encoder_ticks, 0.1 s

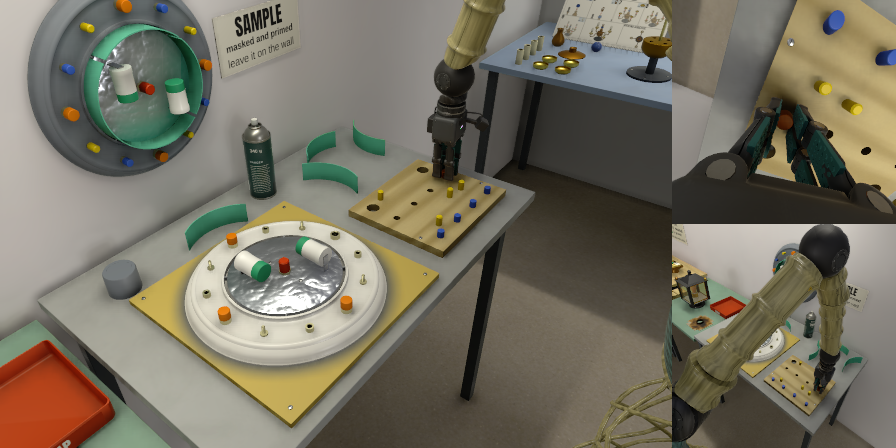R joints 150 34 -39 119 -11 -18 -13, 437 -647 25, -1 1 -100, 43 90 0, 18. Torso joints 630. Base. Camera 577 494 691, 9 -80 -59, -100 -9 -3
3750,2436,1606,3400,1921,1844,1895,18,630,0,0,2048

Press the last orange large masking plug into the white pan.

3768,2408,1609,3408,1929,1821,1904,0,630,0,0,2048
